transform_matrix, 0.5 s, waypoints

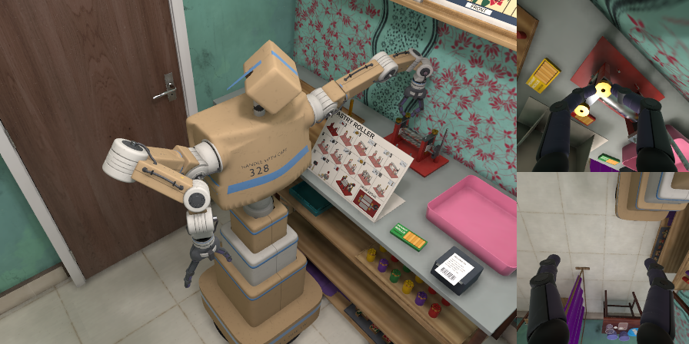R 274 -383 229, 0 0 -100, 0 100 0, 126, tips 0 -74 146, 0 74 147. L 74 800 163, -3 -4 -100, 74 67 -5, 19, tips 0 19 145, 0 -17 146. Base. Camera 961 -687 1345, -58 42 -69, 60 80 -2
right matrix: -1.000 0.000 -0.002 0.274 0.000 1.000 0.000 -0.383 0.002 0.000 -1.000 0.229; gripper: 0.126; thumb: 0.000 -0.074 0.146; index: 0.000 0.074 0.147
left matrix: -0.670 0.742 -0.031 0.074 0.742 0.669 -0.037 0.800 -0.007 -0.048 -0.999 0.163; gripper: 0.019; thumb: 0.000 0.019 0.145; index: 0.000 -0.017 0.146
base: 0.000 0.000 0.000

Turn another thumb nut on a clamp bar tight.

left matrix: -0.907 0.420 -0.015 0.074 0.420 0.906 -0.043 0.800 -0.004 -0.045 -0.999 0.164; gripper: 0.029; thumb: 0.000 0.024 0.146; index: 0.000 -0.021 0.146
